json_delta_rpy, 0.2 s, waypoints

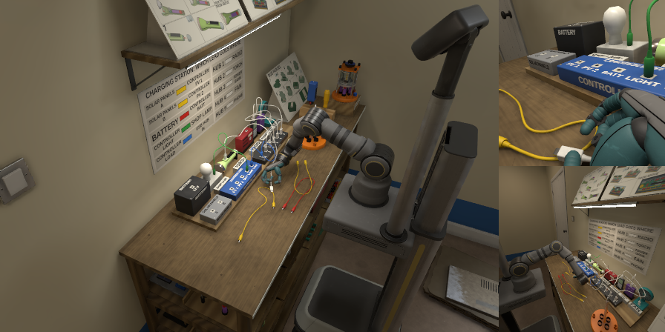R 456 22 24, -38 70 -60, 88 47 0, 12, tips 15 22 91, 15 57 92, 5 37 62. Base. Camera -15 1102 1002, 38 -71 -60, -88 -47 0

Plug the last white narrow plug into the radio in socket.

{"arm": {"position": {"x": -3.8, "y": 8.8, "z": -23.6}, "rotation": {"roll": -0.1, "pitch": 0.0, "yaw": 0.4}, "grip": 0.16, "thumb": {"thumb_x": -0.2, "thumb_y": -0.5, "thumb_z": 0.4}, "middle": {"middle_x": 0.9, "middle_y": 0.0, "middle_z": -0.3}}, "base": {"forward": 0.0, "left": -0.4, "turn_left": 0.0}}
